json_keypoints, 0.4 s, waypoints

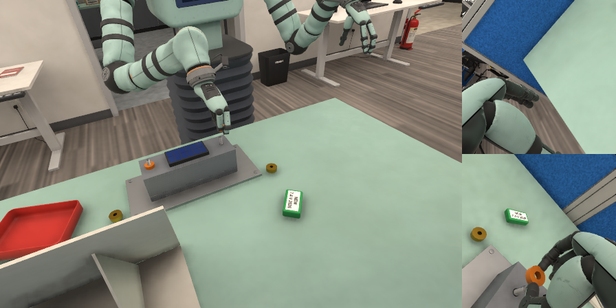R 506 -138 967, 0 1 -100, 100 1 0, 9, tips 14 24 90, 15 55 91, 5 37 56. L 413 329 1054, 0 0 -100, -100 0 0, 81, tips 13 10 103, 18 -89 104, 3 -90 105. Base. Camera 1010 -301 1293, -75 27 -60, 40 91 -9
{"right": {"points": [505.7, -138.6, 1086.9, 491.5, -138.0, 966.8, 520.8, -137.9, 966.9], "thumb": [14.3, 23.8, 90.3], "index": [14.6, 54.5, 91.0], "middle": [5.1, 36.8, 56.1]}, "left": {"points": [413.7, 328.8, 1174.2, 363.1, 328.8, 1054.3, 463.7, 328.8, 1054.1], "thumb": [12.7, 10.3, 103.3], "index": [17.8, -89.0, 104.3], "middle": [3.4, -89.5, 105.2]}, "base": [0.0, 0.0, 0.000]}

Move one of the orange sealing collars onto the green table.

{"right": {"points": [532.4, -81.1, 1064.1, 519.6, -80.9, 944.2, 544.7, -80.8, 944.1], "thumb": [14.3, 26.9, 89.1], "index": [14.8, 51.6, 90.0], "middle": [5.1, 36.7, 56.4]}, "left": {"points": [413.8, 328.9, 1174.1, 363.2, 328.9, 1054.2, 463.8, 328.9, 1054.0]}, "base": [0.0, 0.1, 0.000]}
